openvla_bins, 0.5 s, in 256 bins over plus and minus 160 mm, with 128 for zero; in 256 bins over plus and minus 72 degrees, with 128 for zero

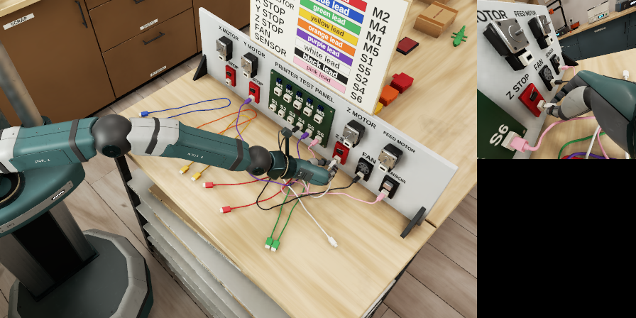R 258 18 1198, 62 -21 76, 69 61 -39, 0, tips 14 36 125, 16 57 126, 7 45 63. Base. Camera 1009, -1 -62 -78

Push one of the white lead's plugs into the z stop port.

130 125 130 130 127 129 0 128 128 128 128 128 128 128 128 128 128 128 128
